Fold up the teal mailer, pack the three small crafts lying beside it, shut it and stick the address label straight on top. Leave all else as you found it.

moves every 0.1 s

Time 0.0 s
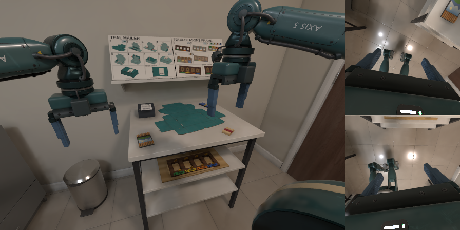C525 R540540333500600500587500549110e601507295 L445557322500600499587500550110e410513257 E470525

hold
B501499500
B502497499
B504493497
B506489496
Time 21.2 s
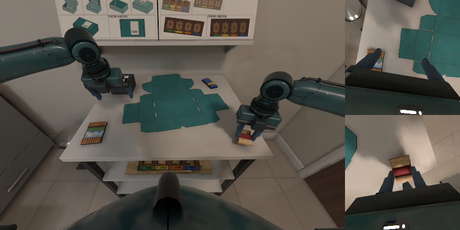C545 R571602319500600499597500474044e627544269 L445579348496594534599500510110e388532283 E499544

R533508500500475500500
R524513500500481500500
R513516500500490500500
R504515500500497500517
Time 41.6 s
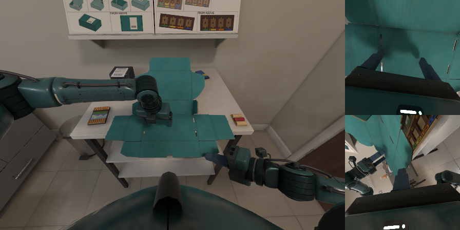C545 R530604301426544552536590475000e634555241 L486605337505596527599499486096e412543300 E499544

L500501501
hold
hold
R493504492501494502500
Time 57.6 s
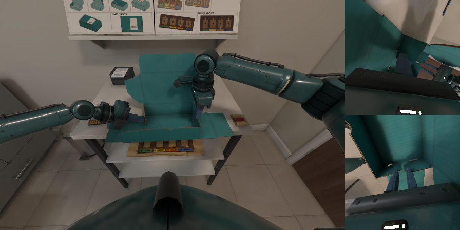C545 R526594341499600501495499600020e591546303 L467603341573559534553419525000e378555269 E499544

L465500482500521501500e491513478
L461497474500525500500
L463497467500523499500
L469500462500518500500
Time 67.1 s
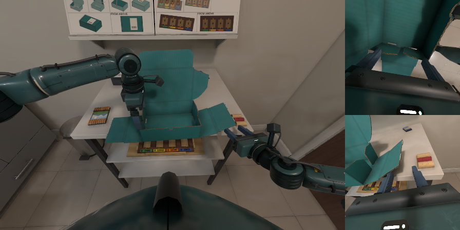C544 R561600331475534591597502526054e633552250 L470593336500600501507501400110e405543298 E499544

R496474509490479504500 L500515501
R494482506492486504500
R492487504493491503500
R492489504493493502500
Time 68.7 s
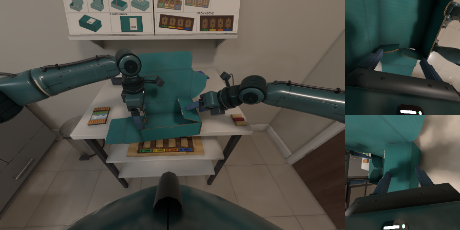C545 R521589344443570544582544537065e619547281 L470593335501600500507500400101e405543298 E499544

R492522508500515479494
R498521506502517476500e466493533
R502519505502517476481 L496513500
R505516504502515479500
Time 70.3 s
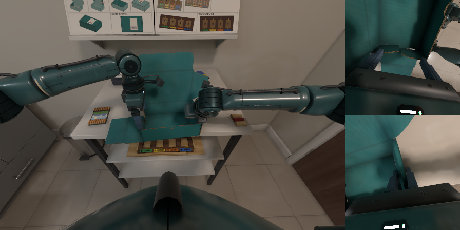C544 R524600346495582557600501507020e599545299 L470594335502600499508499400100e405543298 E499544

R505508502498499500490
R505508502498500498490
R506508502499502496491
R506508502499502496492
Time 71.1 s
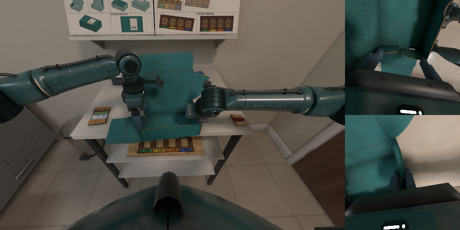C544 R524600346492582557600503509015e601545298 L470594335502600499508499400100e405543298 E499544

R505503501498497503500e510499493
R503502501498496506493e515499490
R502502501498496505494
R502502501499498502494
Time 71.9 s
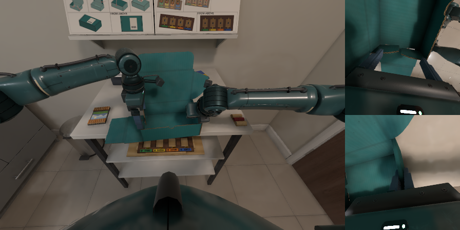C545 R525600346492582556599502510010e601544298 L470593335501600499507499400100e405543298 E499544

hold
hold
hold
R503504503499503498505
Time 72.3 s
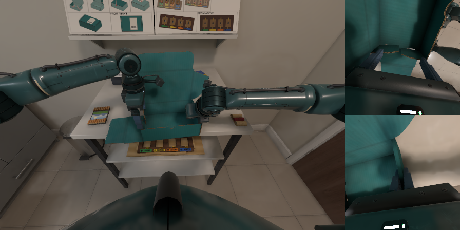C545 R525600346494582556600501509009e601544298 L470593335501600499507499400100e405543298 E499544

R503507503499504497500
R504514502499504496500
R505521503500504496500
R505524502499504497505
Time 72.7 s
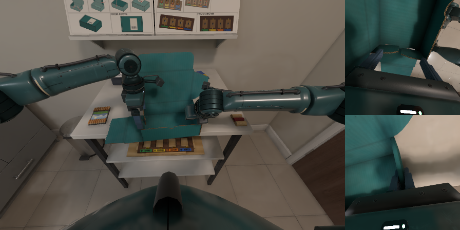C544 R525602347496582557600499508012e599545299 L470593335501600499508499400101e405543298 E499544

R506525502498505496500
R507520502498505495505
R507517502499505495510
R508516502499505495500
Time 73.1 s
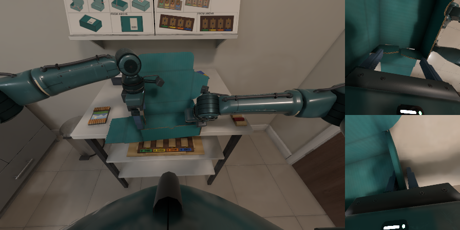C544 R526606347501582557600496505023e598547300 L470593335501600499508499400100e405543298 E499544

R505515502500503496500
hold
hold
R504514503
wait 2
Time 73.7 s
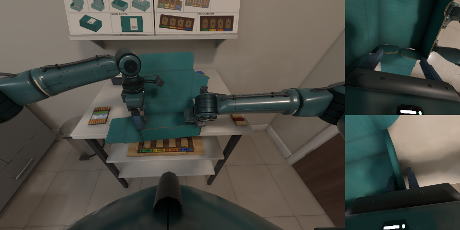C544 R527606346504583555600493503024e597547301 L470593335501600499508499400100e405543298 E499544

R504505503
R503497504
R501495507502498500500
R500497511502495500500e502493499
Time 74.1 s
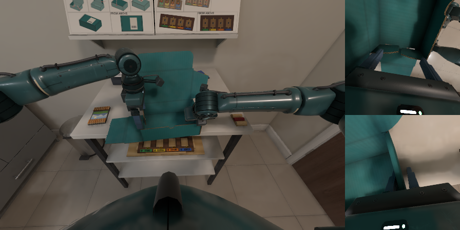C545 R526605347503583555600493506024e597546300 L470593335501600499508499400100e405543298 E499544

R501505509e502497499
R502511505
R503513502
R504515502
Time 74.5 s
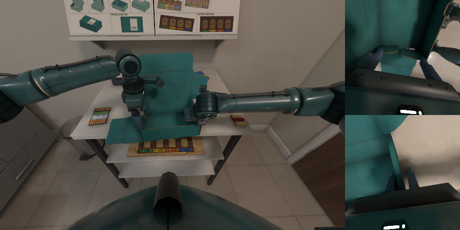C544 R526606349501583556599493508024e597546301 L470594335501600499508499400100e405543298 E499544

R504515502
hold
hold
R499508504501497503500 L496497504501497502500
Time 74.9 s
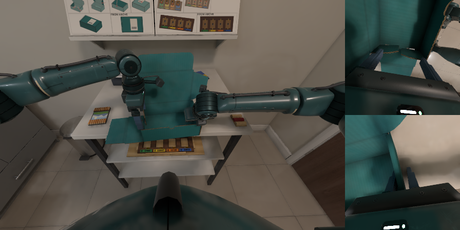C544 R526607349501584555599494508023e597546301 L470594335501600499508499400100e405543298 E499544

R495502506501495507500 L491484505501493500460
R496501506 L475484497505487490460
R498502503502499502476 L457495484508480481460e435507449
R499502501 L451504477509476476460e429511429
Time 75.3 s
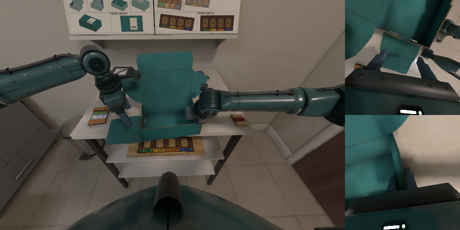C545 R525606349494583555599499512014e599546299 L457589331519598509533502406078e391543286 E499544

L455508475509475475460e437510416
L458516472512475476460
L462522470515476479466
R502503499501501500500 L473522474514479483500
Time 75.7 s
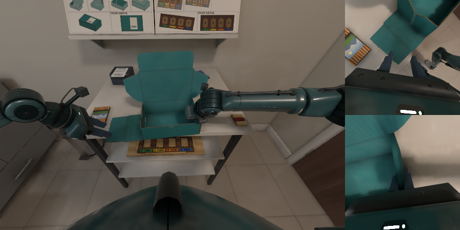C545 R525605349493583555599500513009e600546298 L441595320540584535563502422046e368546246 E499544

R502503497501503499500 L484521482513482486500
R502503496501504499500 L488521488512483487500
R501502496 L492517491510485490500
R501502497501502499500 L497512496508489494500
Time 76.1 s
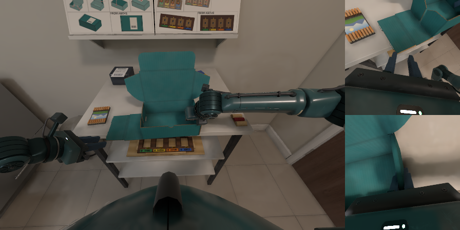C545 R525605348495583556600500508009e599546298 L435604313542567562582501443030e366541227 E499544

R501503497500502499500 L500510499508492496500
R501503498500502499500 L500510500507492497500
R501502498 L500509500507492497500
R501502498501502499500 L500509501507491496500
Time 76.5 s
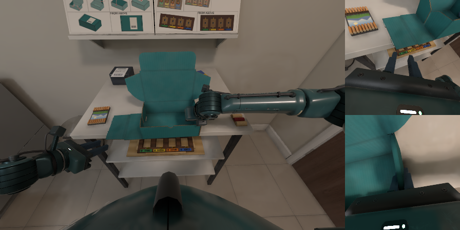C545 R525605347496583556600500506009e599547299 L435609313536558573589502454030e366542227 E499544

R501502498 L500509500507491496500
R501502498 L500510503509488496500
R501502499500501499500 L501510507512483495500
L501510509515479494500
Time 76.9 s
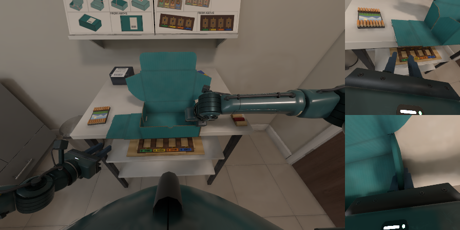C545 R525605346497583555600500504009e599547299 L435613314522544587597502475030e367548235 E499544

L501507517514478495500
L501504527511480497500
L500502523506487499500
L499501510
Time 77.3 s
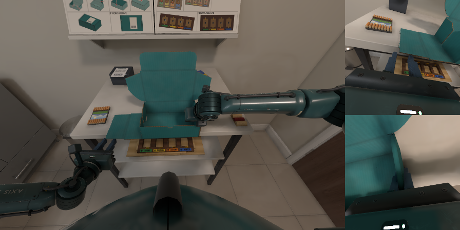C545 R525605346497583555600500504009e599547299 L436615323502531595600500498030e372561252 E499544

hold
L500500500500499500500
L500500500
hold
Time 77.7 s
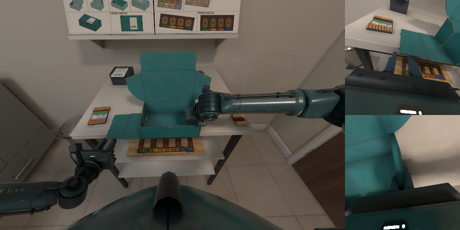C545 R525605346497583555600500504009e599547299 L436615323501531595600500499030e372561253 E499544

hold
hold
L499481501501501500504
L498462501501504500520
L499460503497513498500
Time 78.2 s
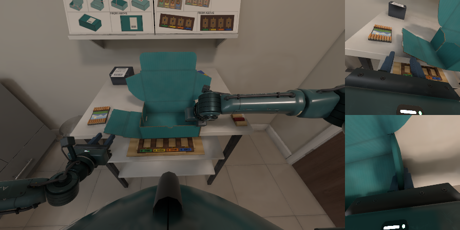C545 R525605346497583555600500504009e599547299 L435607323503530595600500497042e370557249 E499544

L500467505493522496500
L502473505491521495512
L506480504492515496500
L509484504492511497500
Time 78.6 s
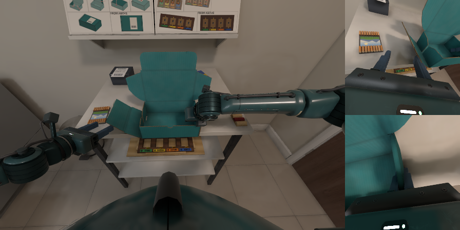C545 R525605346497583555600501504009e599547299 L437595325531540586595491470062e366545233 E499544

L509486504492508497500
L509485504492508496500
L514484506491507495500
L523484508489505493500
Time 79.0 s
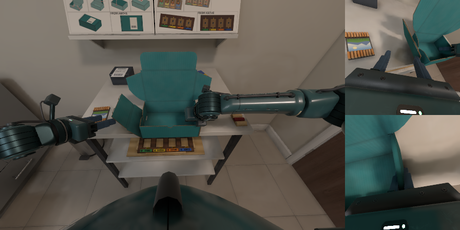C545 R525605346498583555600500503009e599547299 L443587328545549575589479460062e366544234 E499544

L531485509486504492503
L537488513484503492503
L542492517483502491500e511498553
L542499518483503492500e517498554
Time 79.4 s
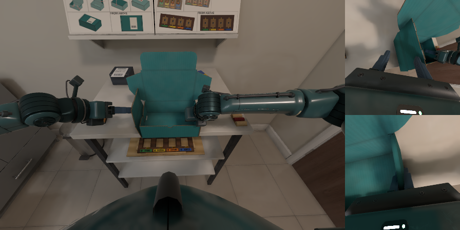C545 R525605346498583555600500503009e599547299 L460582334555559559583459463065e370544252 E499544

L539506519485503494500e520500550
L533513517489501497500e522504543
R500502500 L527517516492498502500
L519520512494492510500
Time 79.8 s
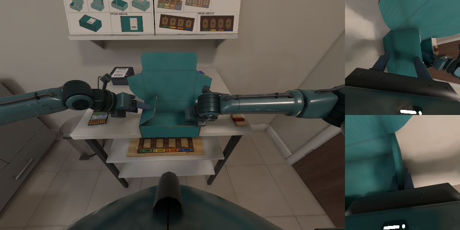C545 R526606346499583555600500503009e599547299 L473589341555568549583453471065e379546272 E499544

L511522509496487518494
L505521507498484523500
L500520505500483524481
L496516502501484522500
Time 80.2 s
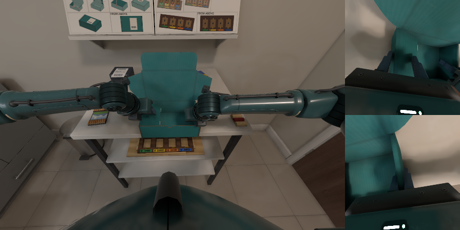C545 R526606346499583555600500503009e598547299 L475597343517581556598484493047e392545288 E499544

L494515500500487518480e531494524
L491515499499489516500e526497518
L488516499498490515490e522501514
L487513499498492512485e515501509
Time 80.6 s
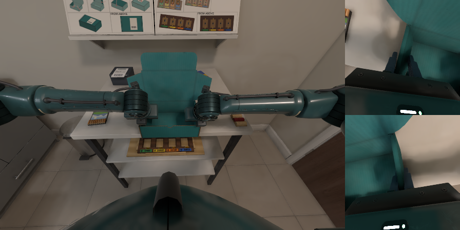C545 R525606346498583555600500503009e598547299 L471602343488582556599508509029e404544297 E499544

L487509499499494508471e510500505
L488507500499495506500e503501502
L489508501e501502501
L490507502499498502500
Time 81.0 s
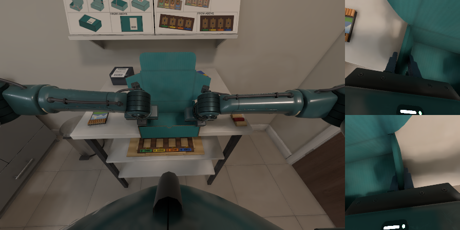C545 R525606346497583555600501504009e598547299 L470602343486582556599509511027e406544298 E499544

L491507502499500500500
L493507502498502498500
L495507501498503497500
L495507501498503498500
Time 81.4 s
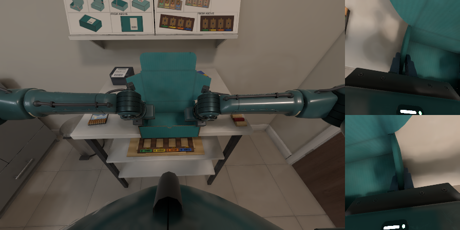C545 R525606346498583555600500503009e599547299 L470601343497582558600500505013e400544294 E499544

L496507501498502499500
hold
hold
hold
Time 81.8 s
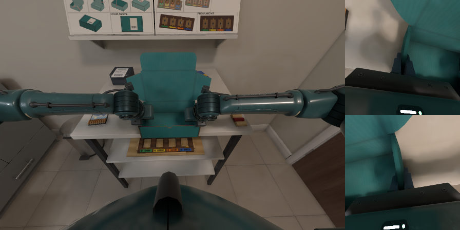C545 R525606346498583555600500503009e598547299 L469602343498582557600500504009e399545293 E499544

L498506501498499501505
L497508501498498502500
L496513501498498502500
L496519501498498502500
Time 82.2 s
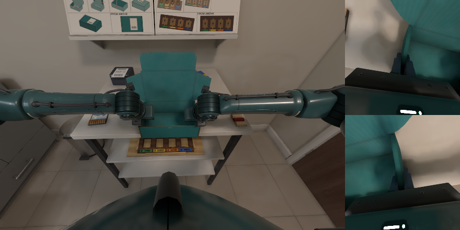C545 R525606346498583555600500503009e598547299 L469602343497582557600501504010e399545294 E499544

L495524501498497503500
L494523501498496503505
L493519500499497503500
L492515500499496504513
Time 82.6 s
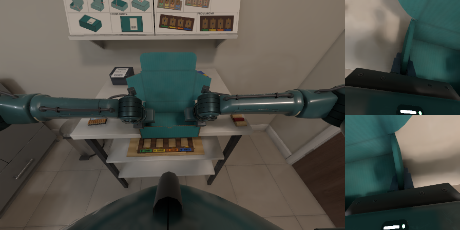C545 R525606346498583556600500503009e598547299 L469607343495582557600503506015e400547294 E499544

L492516500498496505500
L494515500499497504500
L495514501
hold
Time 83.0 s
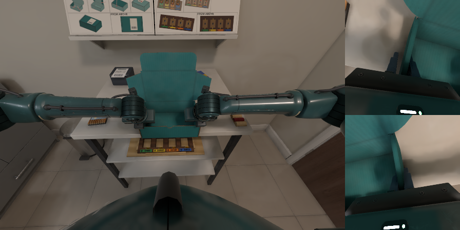C545 R525606346498583556600500503009e598547299 L468608343490583554599506508024e402547295 E499544

hold
L497512502502500500476
R501501501 L501505502503502497500e495499497
R501499501 L504497502503504494500e490497494
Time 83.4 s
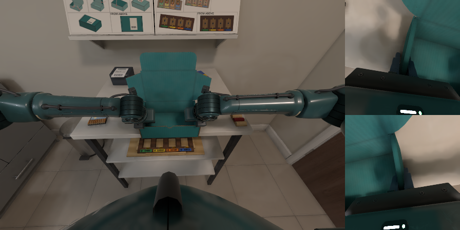C545 R525606346498583556600500504009e599547299 L469607342495584554600502506011e401546295 E499544

L502496502503503496500
R502498501 L500496503
R502497505 L500495507
R503496511 L501494513
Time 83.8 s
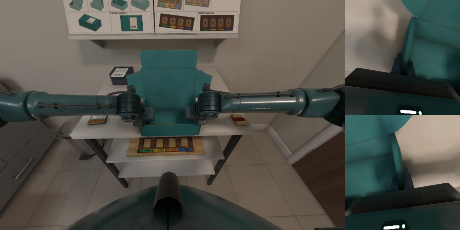C545 R526604348498582557600500504009e599547299 L470605344498584555600500504009e400546294 E499544

R505497520e499495501 L503495522
R507500529e497496502 L505498531
R509501539e494496504 L507499541
R510501546e490498506 L508499548
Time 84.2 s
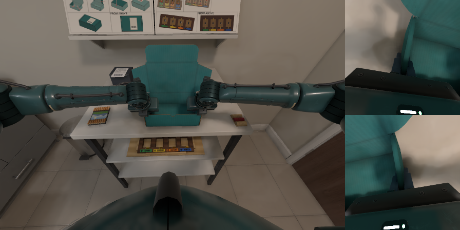C545 R529603363498582557600500504009e598545300 L473605359498584555600500504009e406545297 E499544

R510501550e487500507 L509499552
R510501549e483501509 L509499551
R509502542e482503509 L507500544
R507502534e483502508 L506501535
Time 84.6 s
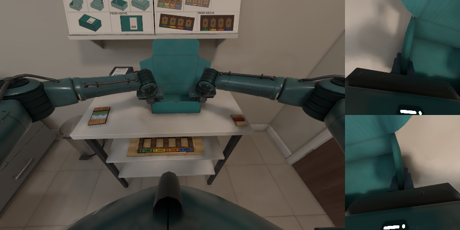C545 R532604382498583556600500504009e591547303 L477606379498584555600500504009e418547303 E499544

R505503524 L504502525502499500500
R504505516 L502504517
R502503508 L500502509
R501501502 L500500504
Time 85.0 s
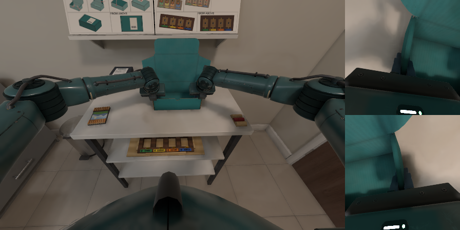C545 R534605388498582557600500504009e587547305 L478607385498583555600500504009e424548305 E499544

hold
hold
R500501499499499499523 L499499501501499500523
hold
hold
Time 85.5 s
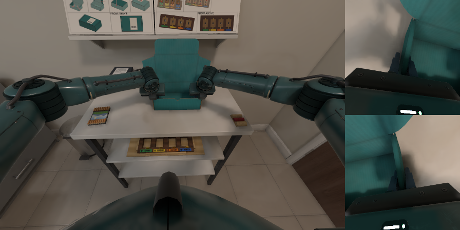C545 R534606388498583556600500504019e587547305 L477606385498583556600500504021e424548305 E499544

hold
L501501499
hold
R500498500 L500498499
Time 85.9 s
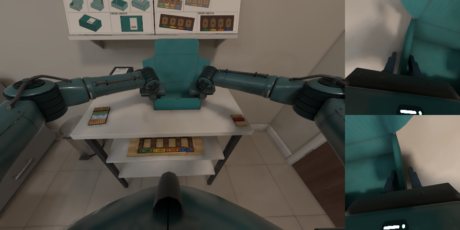C545 R534606388498583556600499504032e587547305 L478607385498583556600500504032e424548305 E499544

R500486495 L500486495
R501471490 L500471490
R501456485 L501457485
R503449481e516474492 L500451481e487473496
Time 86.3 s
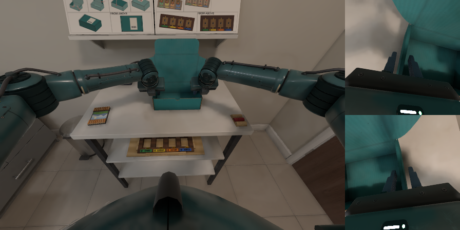C545 R534594384498583556600499505032e591542303 L478595381498583556600500504032e420543304 E499544

R514455474498498500500e525475486 L494452474498502500500e480472492
R526464468497496500540 L487457466496503500508e473477488
R537478464497494500540 L480468458495504501500e466483483
R544491464496492500540 L474478454494506501500e462486478
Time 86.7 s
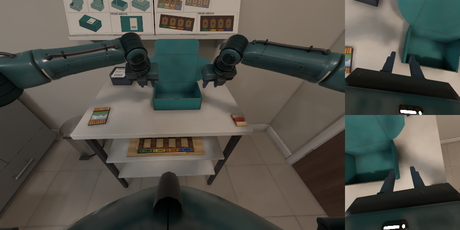C545 R542579373496584554600500509040e606534294 L474578369500584553600500501037e409533298 E499544

R548499464495491500500 L470485452492507500500
R548502464495491500500 L468489451491507500500
R549505464495491499500 L467493450491507501500
R545506468496492499500 L467494450492507502500
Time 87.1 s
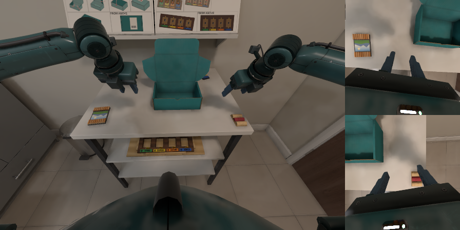C545 R566578355489587548597500524076e623536275 L459571345505590543599500490040e391530286 E499544

R528504480497495500500 L467496450491508502500
L466497449491508501500e469500460
L465497450491507502500
L465497449491507502500
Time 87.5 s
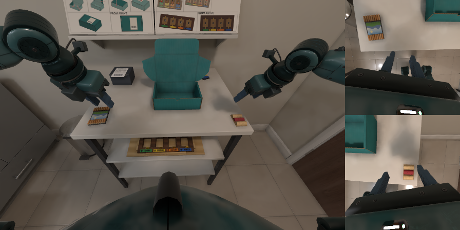C545 R573579350487588545596500528076e628538267 L444569323507595531598500478040e377531268 E499544

L466497450491508502500
L468497453492507503500
L481498471494504502500
L494500490
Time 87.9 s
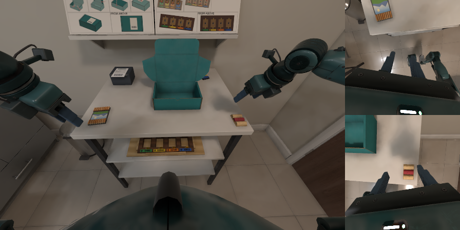C545 R573579350487588545596500528076e628538268 L432567304506598521595500469040e370534252 E499544

hold
hold
L500500500
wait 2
R501499499
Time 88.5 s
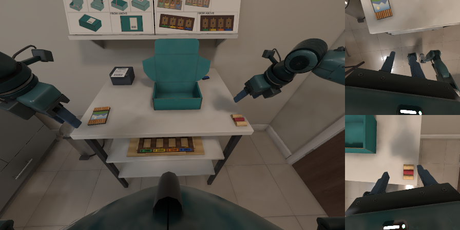C545 R573579350487588545596500528076e627538268 L432568304506598520595500469040e370534252 E499544

hold
hold
hold
E492501
E473502
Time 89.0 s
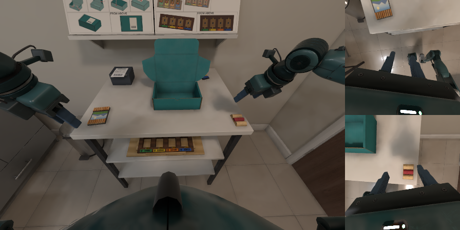C545 R573579350487588545596500528076e628538267 L432568304506598520595500469040e370534251 E499544

E453503
E447503
E461502
hold
